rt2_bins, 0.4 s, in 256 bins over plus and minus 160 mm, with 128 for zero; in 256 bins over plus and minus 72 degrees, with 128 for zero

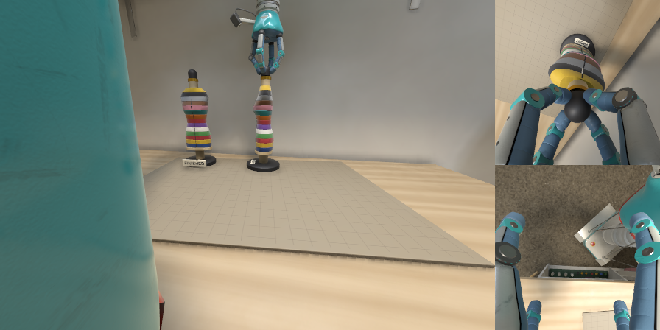R 312 -221 369, -28 -20 -94, -9 98 -19, 126, tips 0 -73 123, 72 0 123, 0 72 123, -72 0 123. L 479 491 299, 0 0 -100, -47 88 0, 22, tips 0 18 123, 17 0 122, 0 -18 123, -18 0 122. Base. Head 56 18. Camera 130 77 189, 54 78 -31, 82 -57 0

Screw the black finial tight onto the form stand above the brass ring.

0 128 128 128 128 128 128 0 128 128 128 128 128 128 128 128 128 128 128 128 128 128 126 128 128 45 243 128 126 126 125 128 126 128 131 126 131 128 126 128 128 128 128 128
